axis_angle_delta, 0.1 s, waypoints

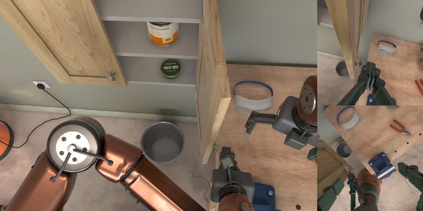R 644 -196 406, 0 0 -100, 0 -100 0, 138. L 596 -97 281, 66 24 -71, 34 -94 -1, 0. Camera 372 -67 1101, 31 24 -92, 45 -89 -8

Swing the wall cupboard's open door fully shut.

right position: 0.0 0.0 0.0
left position: 2.4 0.9 0.0; rotation: -0.45 -0.46 -0.76 0.7
